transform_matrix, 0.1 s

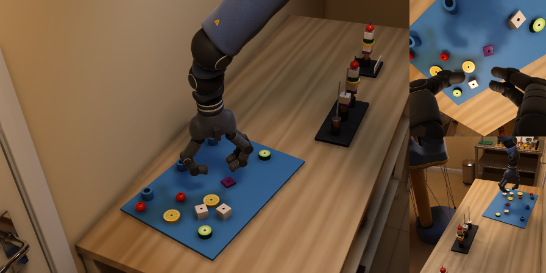R 489 -795 101, -3 -1 -100, -99 -14 3, 48, tips 0 -36 159, 15 35 160, -15 34 160. Base. Camera 545 177 897, -3 -81 -58, -99 9 -8
matrix: 0.141 -0.989 -0.031 0.489 -0.990 -0.141 -0.010 -0.795 0.006 0.032 -0.999 0.101; gripper: 0.048; thumb: 0.000 -0.036 0.159; index: 0.015 0.035 0.160; middle: -0.015 0.034 0.160
base: 0.000 0.000 0.000

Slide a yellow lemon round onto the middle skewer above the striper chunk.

matrix: 0.152 -0.988 -0.019 0.509 -0.988 -0.152 -0.011 -0.782 0.008 0.020 -1.000 0.080
